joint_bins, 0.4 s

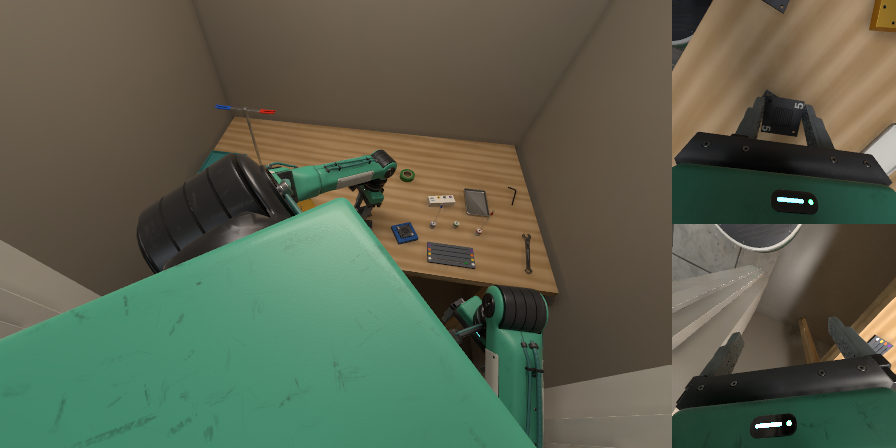R joints 18 -4 -49 101 13 -115 54, 419 66 1017, 0 0 -100, 0 100 0, 110. L joints 18 45 -22 63 47 -90 -14, 475 581 878, -27 3 -96, 16 99 -1, 49. Torso joints 901. Camera 90 67 1682, 28 51 -81, 88 -48 0

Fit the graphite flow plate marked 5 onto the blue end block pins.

128 128 128 128 128 128 128 255 159 101 111 111 111 120 134 87 128
